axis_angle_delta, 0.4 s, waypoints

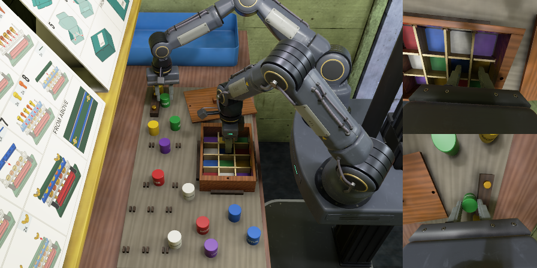R 614 -264 60, 0 0 -100, 99 14 0, 35. L 387 -48 49, 0 1 -100, 1 -100 -1, 41. Base. Camera 453 840 1050, 2 -68 -73, -100 -2 0

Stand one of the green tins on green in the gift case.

right position: -2.4 3.1 4.9; rotation: -0.70 -0.71 0.01 0.1; gripper: 0.1
left position: 0.2 1.2 4.5; rotation: 0.01 0.02 -1.00 1.7
base: 0.0 0.0 0.0
